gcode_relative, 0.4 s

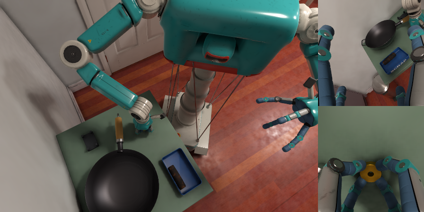R 359 -243 13, -2 -1 -100, 91 -41 -1, 23, tips 0 -19 121, 18 0 121, 0 18 121, -18 0 121. L 394 160 371, 46 -82 -34, -84 -52 13, 126, tips 0 73 123, 73 0 123, 0 -73 123, -73 0 123. Camera 643 -123 881, -42 -7 -90, -20 98 1

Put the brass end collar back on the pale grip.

T1 G91 G1 X-5.6 Y-10.7 Z47.2 A4.5 B-6.8 C3.2 S8.4
T1 M100 (thumb) 0.0 -4.7 3.0
T1 M100 (index) 4.1 0.0 3.5
T1 M100 (middle) 0.0 3.2 3.2
T1 M100 (ring) -4.1 0.0 3.5
